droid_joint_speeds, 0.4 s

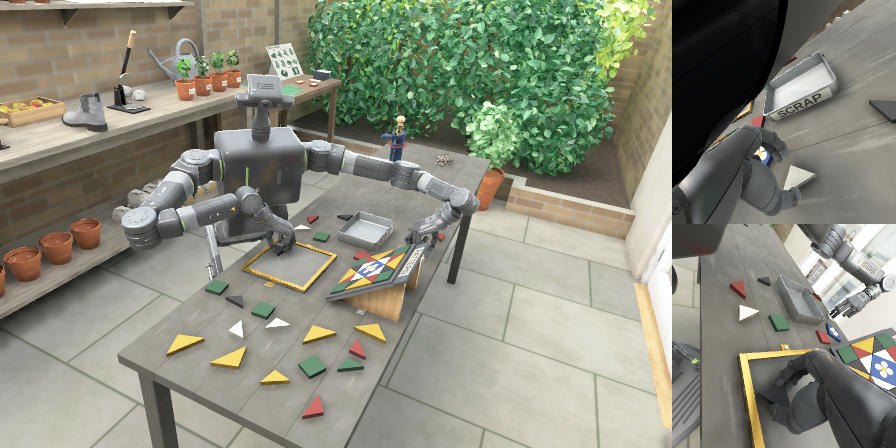R joints 85 40 -77 135 79 -63 9, 312 -13 24, 0 0 -100, 9 100 0, 22, tips 16 27 124, 24 64 126, 6 63 126, -10 43 56, -22 41 51. L joints 89 57 -70 58 113 -115 -114, 481 434 39, 0 0 -100, 54 84 0, 44, tips 15 -17 124, 23 -76 125, 6 -76 125, -10 -40 66, -21 -39 60. Torso joints 181. Base. Camera 1507 -431 823, -78 40 -48, 42 90 7

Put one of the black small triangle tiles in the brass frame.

[0.01, 0.00, 0.00, -0.01, 0.01, 0.00, 0.00, 0.73, -0.002, -0.035, 0.007, 0.003, 0.023, 0.005, 0.000, 0.021, 0.005, 0.000, 0.000, 0.000, 0.000, 0.000, 0.000, -0.10, -0.02, 0.00, -0.03, -0.03, 0.07, -0.09, 0.70, 0.000, -0.013, 0.000, 0.000, 0.014, 0.000, 0.000, 0.017, 0.000, 0.000, 0.000, 0.000, 0.000, 0.000, 0.000, 0.000, 0.000, 0.000, 0.000]
